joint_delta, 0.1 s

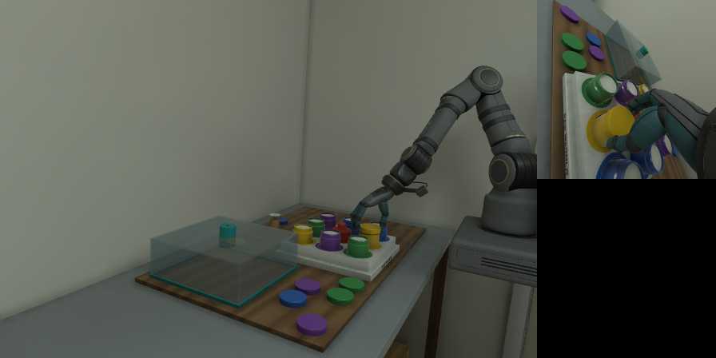R joints 47 30 81 140 -108 22 83, 374 204 105, 6 -3 -100, 78 62 3, 49, tips 14 9 104, 17 70 105, 3 69 105. Torso joints 529. Base. Camera 61 1247 420, 51 -84 -18, -85 -53 4

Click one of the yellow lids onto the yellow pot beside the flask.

R479526478501459520524493t500499500i500501500m500501500 B500500500
